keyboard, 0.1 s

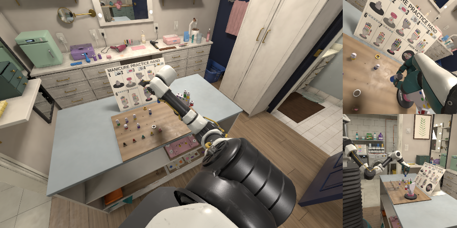R -67 485 586, 0 100 -1, -34 1 94, 4, tips 16 33 124, 17 60 125, 7 45 62, -10 42 56, -22 42 51. Base. Head -48 46. Camera 677, 1 73 68, 100 -1 0

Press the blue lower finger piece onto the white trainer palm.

> d20 r5 w11 e3 x4 thumb 1 0 0
